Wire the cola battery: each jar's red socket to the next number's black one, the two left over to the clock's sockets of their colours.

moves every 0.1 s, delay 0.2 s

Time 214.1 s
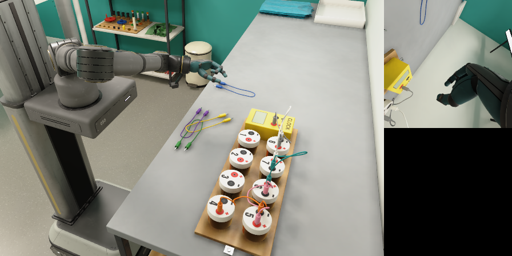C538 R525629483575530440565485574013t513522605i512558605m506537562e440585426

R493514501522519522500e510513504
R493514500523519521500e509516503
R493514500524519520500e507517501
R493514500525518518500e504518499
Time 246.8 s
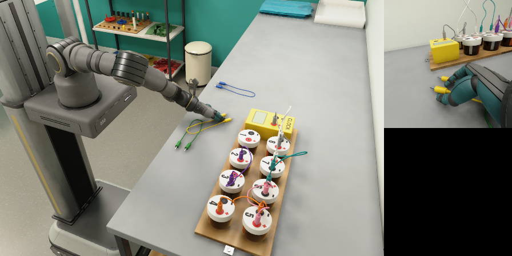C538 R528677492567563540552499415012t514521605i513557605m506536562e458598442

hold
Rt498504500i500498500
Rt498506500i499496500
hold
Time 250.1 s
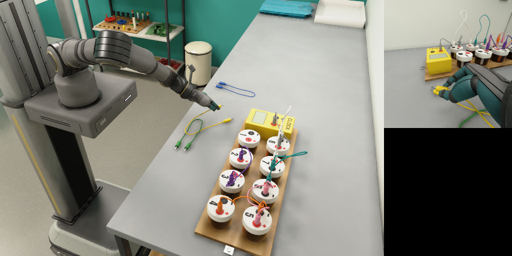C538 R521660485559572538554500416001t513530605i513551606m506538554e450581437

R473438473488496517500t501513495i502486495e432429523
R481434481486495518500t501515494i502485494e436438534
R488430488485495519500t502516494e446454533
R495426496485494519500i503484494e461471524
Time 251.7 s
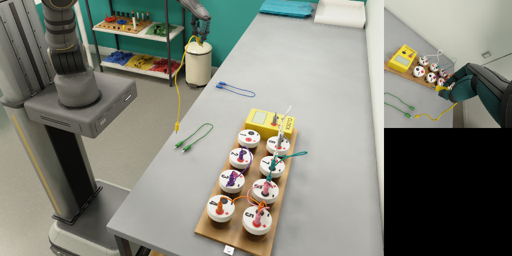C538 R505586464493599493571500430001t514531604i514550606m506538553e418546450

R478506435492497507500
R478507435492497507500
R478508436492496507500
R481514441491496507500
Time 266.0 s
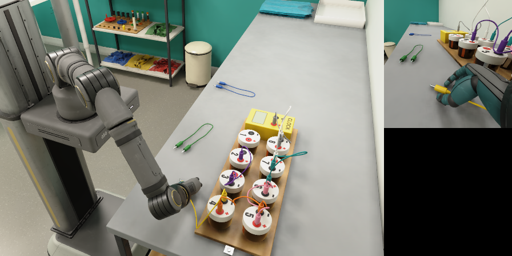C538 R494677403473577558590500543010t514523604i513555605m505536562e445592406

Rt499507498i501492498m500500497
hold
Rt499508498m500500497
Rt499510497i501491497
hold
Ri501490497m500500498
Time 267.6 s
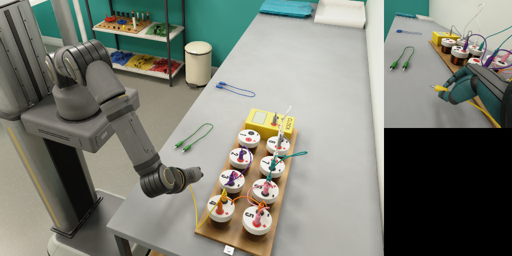C538 R497666403485585550596500529003t513528604i513550604m506538553e441574411

R522449503468514496500t501509497i501491497
R523451503468510497500t501510497i502490497
R525455503468505497500t501511496i502489496
R526462503468501497500t501507498i501493498
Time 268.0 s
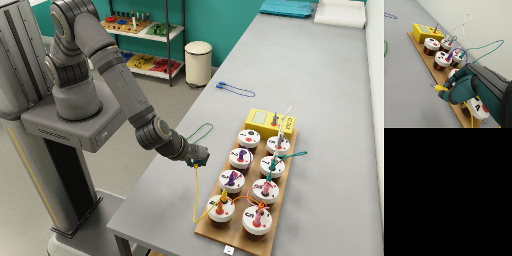C538 R504651403498597523600501508002t514529604i513549604m506538553e435554426

R527470503467496497500t500503499i500497499
R528479502467492496500
R528486503467487495500
R528492502468482494500t500505499i500495499m500500501
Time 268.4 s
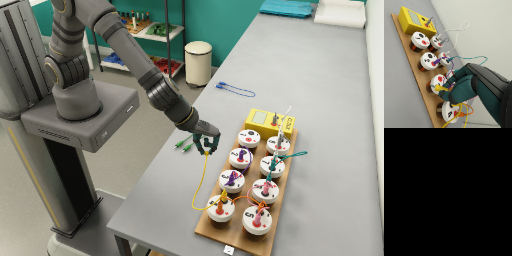C538 R511639402500599489600501504002t514529604i513550605m506537553e432547439

R527496502469477493500
R525498501470474492500
R523501500472472490500t501507498i501493498
R521502500475472489500t501508497i502492497
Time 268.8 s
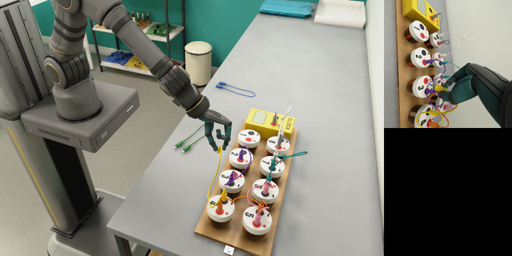C538 R520635402509590457598500520002t514529604i513550605m506537554e432546441

R518508500481474489500t501510497i502491497m500500499
R515515500486479490500t501511496i502490496
R510524500491485492500t501512496i501488496
R506531500494490494500t501510497i501490496
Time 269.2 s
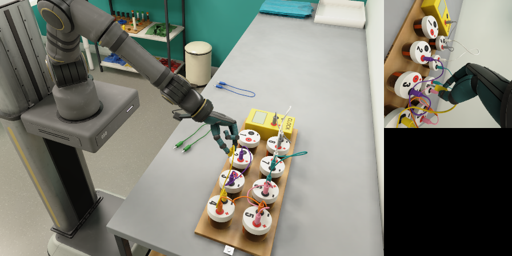C538 R527636401531573440588502547001t514529604i514549605m506537554e429552425

R503532500497493496500t500506498i500494498
R501530500498495498500t500504499i500496499
R500521500
Rm500500501
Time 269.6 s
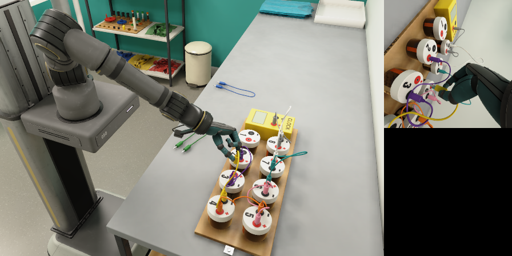C538 R530644401545565439581500559001t514529604i513549605m506537553e427563412

Rt500506499i501494498
hold
hold
hold
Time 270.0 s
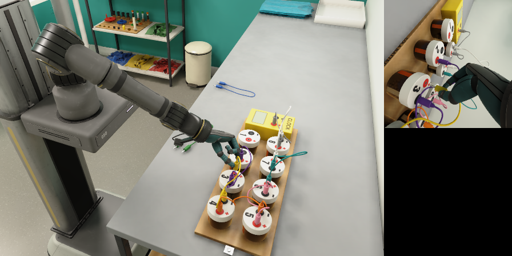C538 R530649401547564439579500561002t514529604i513550605m506537553e428567408

R499504501498500497500
R498508502497500495500
R498510502497500495500
R499510502
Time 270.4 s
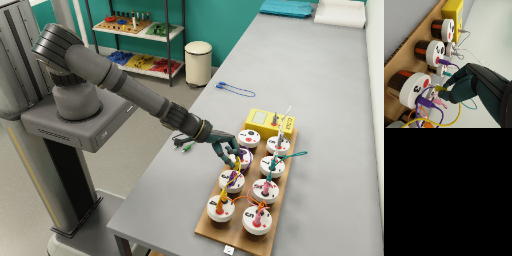C538 R530649401547564439579500561002t514529605i513549605m506537554e428567408

hold
hold
hold
hold
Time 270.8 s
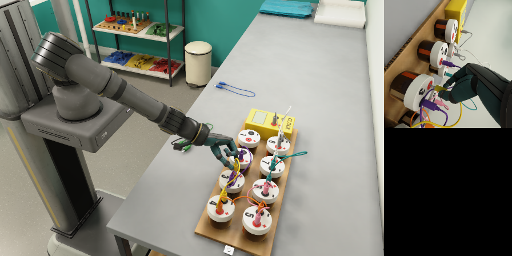C538 R530652402549560438579499561002t514529605i513549605m506537554e428571405

R500500499t501508498i501493498
R500501499t502511496i502490496
R499505499m500500499
R499508499t502511496i502489496
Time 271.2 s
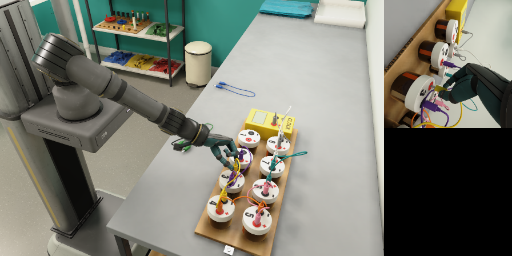C538 R530653402550560437579498561001t514529605i513549605m506537554e428571405

R499509499
R500508499t502513495i502487495
R500506500t502516494i502484494
R500504500t503518493i503482493
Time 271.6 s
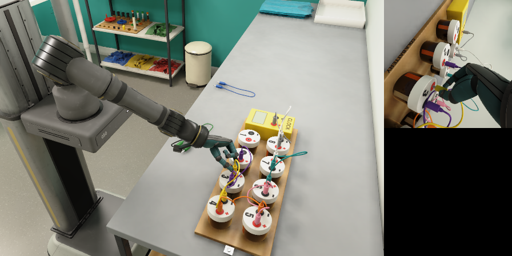C538 R529654402550560437579498561001t514530604i514549605m506537553e428573405

Rt504520492i504480491
Rt504522490i504477489
Rt504523489
hold
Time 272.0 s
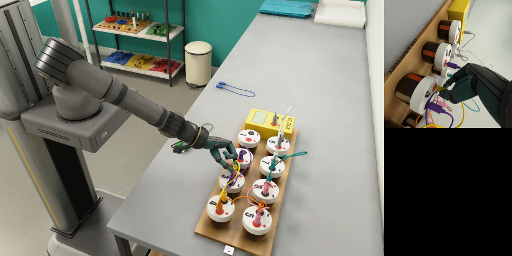C538 R529655402550560437579498561000t513531604i513549605m506537553e428573404

hold
Rt503517493i502482492
Rt501506498i500494498
Rt500499500i499501500
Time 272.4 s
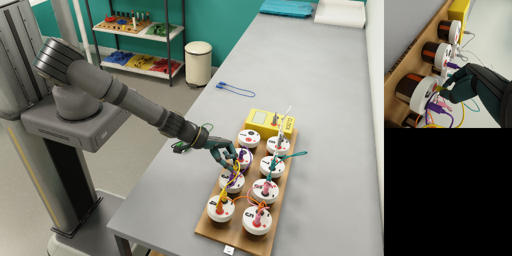C538 R529655402550560437579498561000t513532603i515549605m506537553e428573404

Rt500498500i498502500
Rt501498500i500502500
Rt501498500i500502500
Rt501494500i500506500m500500501
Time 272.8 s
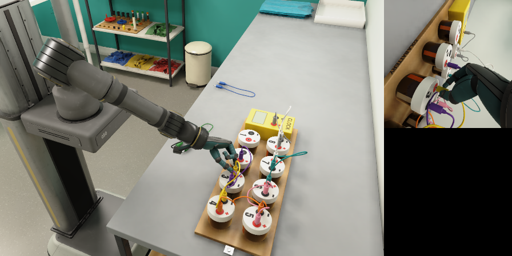C538 R529656402550560438579498561001t512530604i514550605m506537553e428574404

Rt500494501i499507500m500499505
Rt500494501i499504500m500498506
Ri499501500m500499506
Ri499500500m500500505
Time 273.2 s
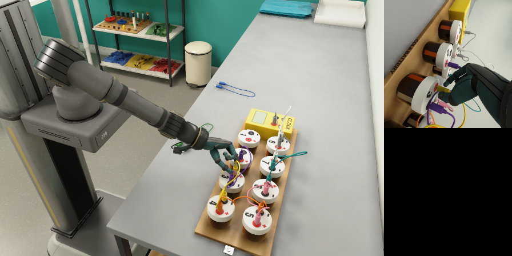C538 R529656402549560437579498561008t513525604i514556605m506537554e428574404

R499498501
R497496504
R492491509500499500500e493491502
R486486515501498501500e488485504
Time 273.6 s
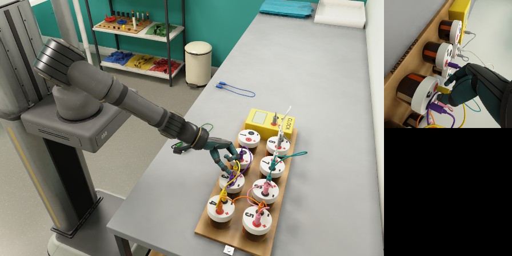C538 R529656402549560437579499561012t513522605i513557605m506536561e428574404

R478483523503494503500e479480505
R470481529506490506500e471477506
R462484536509484509500
R458488539511480512500
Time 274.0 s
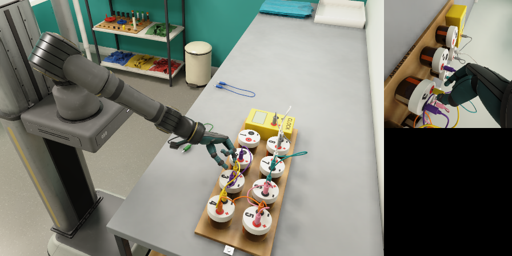C538 R526652406550561439578499563012t513522605i513557605m506536562e425570405

R460494539512476515500
R466498537512473517500
R476501534512471519500
R484503530511470521500
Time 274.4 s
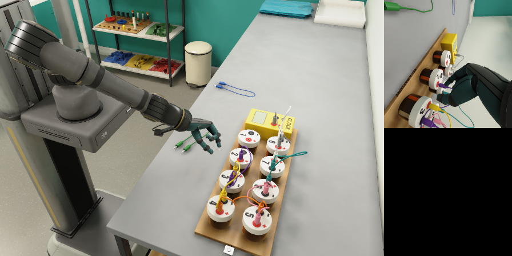C538 R515648418553572455566499575012t513522605i513557605m506536562e414564406

R491504528510469522500
R495504527508469523500
R497505527506469523500
R497505526504470524500
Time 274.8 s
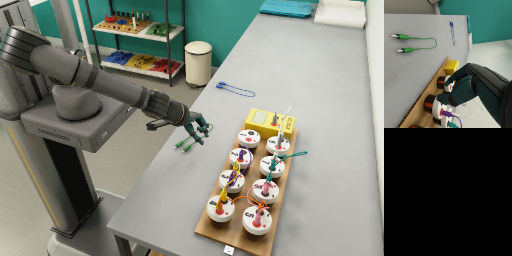C538 R509650429547586480540500592012t513522605i513557605m506536562e412567404

R498507525502470524500
R498507523500470524500
R499509521498469524500
R499509520496469524500
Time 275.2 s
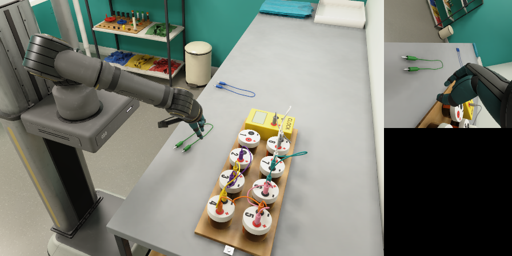C538 R507652437528596498509500600012t513522605i513557605m506536562e425571404

R499510519494469524500
R499511519493470523500
R499511519491470522500
R499511520489470521500
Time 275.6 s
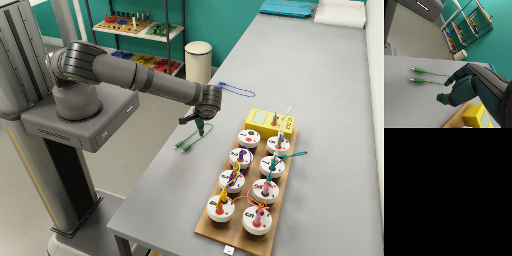C538 R506654444504600501476500597012t513522605i513557605m506536562e442577410

R499512520487470520500
R498513521486471519500
R498517521486474516500
R497521521487477513500
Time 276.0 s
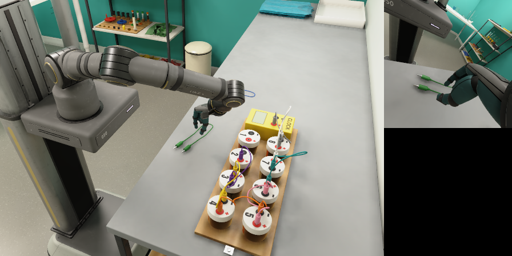C538 R506658450482598489447500585012t513522605i513557605m506536562e458586422

R497524519490482510500
R497523516492486507500
R498517510
hold
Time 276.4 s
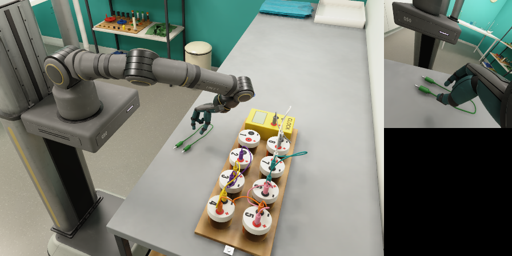C538 R505664455472591470427500569012t513522605i513557605m506536562e468594437

R499504501
R499501500
hold
hold
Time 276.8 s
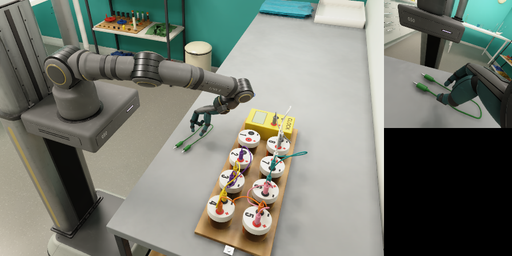C538 R505668458471589465422500563012t513522605i513557605m506536562e470599442

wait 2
R496502495499500501500
R492505490497500503500
R486511482494500505500
R482515476492500506500
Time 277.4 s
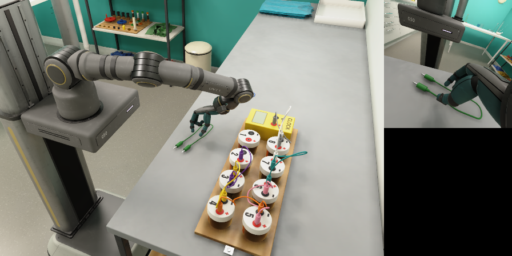C538 R504668458471589464422500563012t513522605i513557605m506536562e470599442

R482518477493500505500
R485519481495500504500
R490518487
R493516491
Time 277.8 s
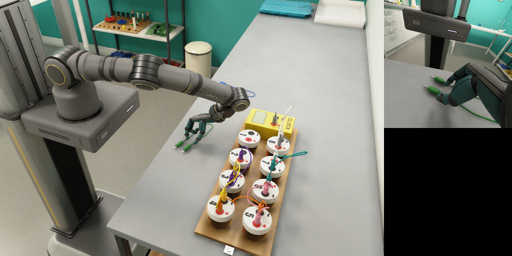C538 R499673451466584458422500563012t513522605i513557605m506536562e469599440

R496511495
hold
Rt499499500
hold
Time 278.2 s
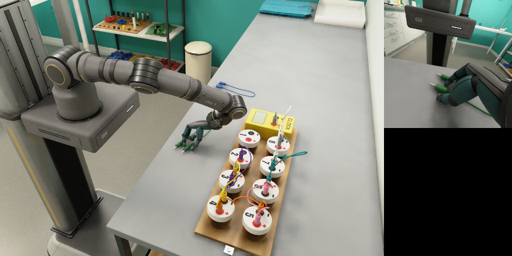C538 R497677449465583457423500563012t514522605i513557605m506536562e469602438

R499503498t498500500
hold
Rt498503500i500499500
Rt498505500i499496500
Ri500496500
Rt498506500i500496500
Rt498505500i500495500
Rt498506500i500495500
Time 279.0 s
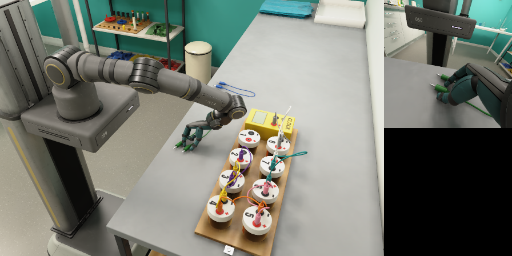C538 R497677449465583457422500563009t514524605i513556605m506536562e469601438

Rt498506499i500494500
Rt498507499i500494500
Rt498502499i500497499
Rt500507497i501492497
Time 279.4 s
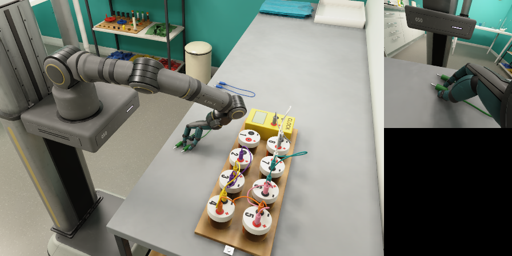C538 R496677449465583457423500563003t514529605i513552606m506536562e469602438

Rt500513495i502487495m500500498
Rt501516494i503484494m500500497
hold
Rm500500497
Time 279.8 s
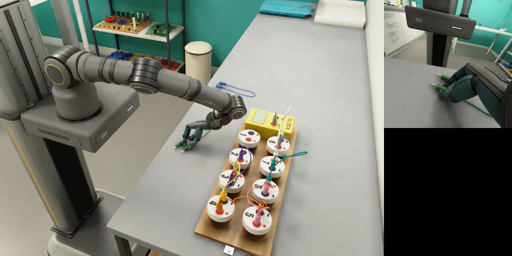C538 R496677449464583457423499563001t514530604i513551606m506536561e469602438

Rt500514495m500500497
hold
Rm500500497
R500500498
R500496498500501499500
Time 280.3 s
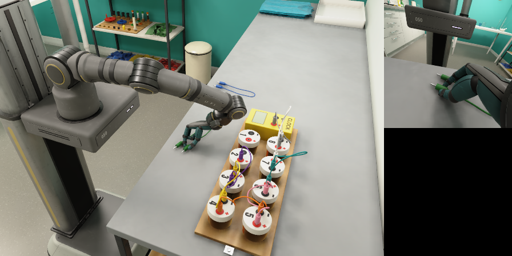C538 R497677449465583457423500563000t515531604i515551606m506536556e469602438

R501488497502503498500m500501498
R501481497503505497500
R501482498t501510497i500489496
Rt502506499i500492498m500501499
Rt502506498
